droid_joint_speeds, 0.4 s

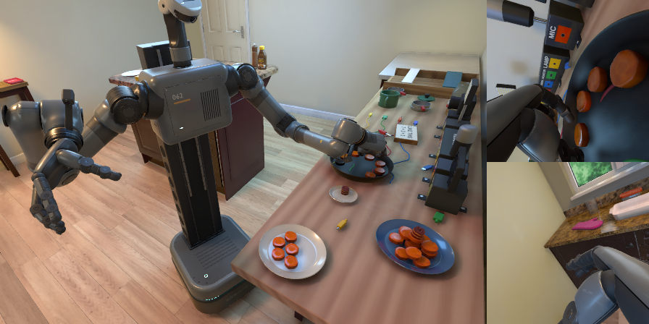R joints -11 53 48 131 -126 76 -85, 488 -390 292, 78 43 -46, 44 -89 -9, 96, tips 17 -13 122, 29 106 123, 6 107 125, -18 107 121. L joints 12 35 -8 98 -22 -102 33, 499 511 33, -38 52 -76, -71 -69 -11, 24, tips 17 -19 124, 26 -74 125, 6 -44 75, -13 -40 67. Torso joints 619. Camera 953 -345 576, -71 44 -54, 56 82 -7

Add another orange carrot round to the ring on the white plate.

[0.00, 0.00, 0.00, 0.00, 0.00, 0.00, 0.00, 0.00, 0.000, 0.000, 0.000, 0.000, 0.000, 0.000, 0.000, 0.000, 0.000, 0.000, 0.000, 0.000, -0.02, -0.01, -0.01, -0.04, -0.01, 0.04, 0.03, 0.76, 0.001, -0.005, 0.000, 0.000, 0.003, 0.000, 0.000, 0.000, 0.000, 0.000, 0.000, 0.000, 0.000]
